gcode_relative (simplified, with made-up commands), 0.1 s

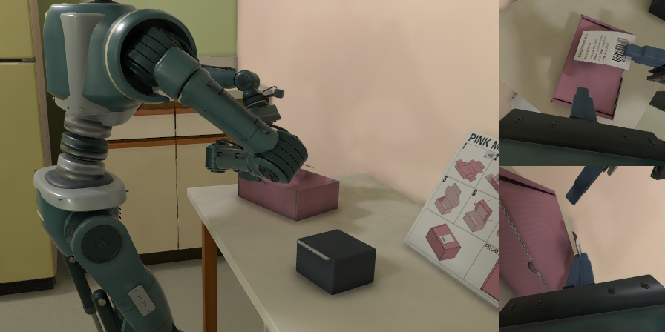R 463 -72 920, 98 13 -18, 18 1 98, 0. L 514 43 919, 11 -50 -86, -97 -23 1, 0. Base. Camera -373 -1259 1320, 51 82 -28, 85 -53 1

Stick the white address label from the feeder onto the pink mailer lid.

T1 G91 G1 X-0.3 Y0.6 Z-5.9
T2 G91 G1 X0.5 Y-2.2 Z0.0
